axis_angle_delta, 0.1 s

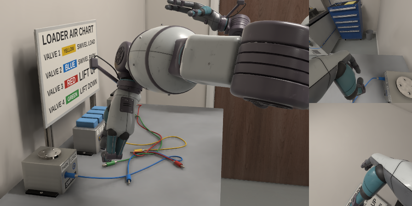R 653 -286 450, 71 70 13, 66 -71 23, 119, tips 21 -14 152, 30 130 154, 6 130 155. L 766 312 109, 40 -9 -91, 40 -88 27, 6, tips 24 -39 133, 26 -77 135, 9 -54 93. Camera 485 1062 488, 19 -94 -30, -98 -20 0

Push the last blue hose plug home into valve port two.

right position: 0.0 0.0 0.0
left position: -0.4 -0.7 -0.1; rotation: 0.23 -0.52 0.82 9.5; gripper: 0.5; thumb: 0.0 -0.1 0.0; index: 0.0 0.0 0.0; middle: 0.0 0.0 0.0
